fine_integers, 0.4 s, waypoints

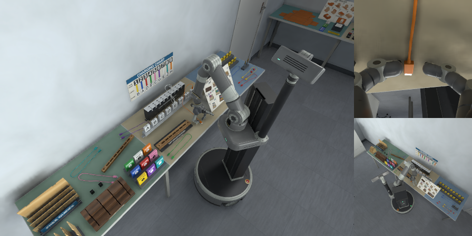R 205 -289 9, -14 24 -96, -92 -38 4, 30, tips 0 -28 158, 30 125 157, 0 25 160, -30 125 157. Base. Camera 705 797 1442, -16 -63 -76, -97 25 0
20506,-28905,857,-24828,16714,3778,2952,0,-2765,15814,3034,12472,15676,0,2516,16035,-3034,12491,15663,0,0,0

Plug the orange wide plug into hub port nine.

20758,-29390,3464,-22445,17955,5815,2971,0,-2801,15841,3034,12456,15692,0,2571,16024,-3034,12505,15647,0,0,0
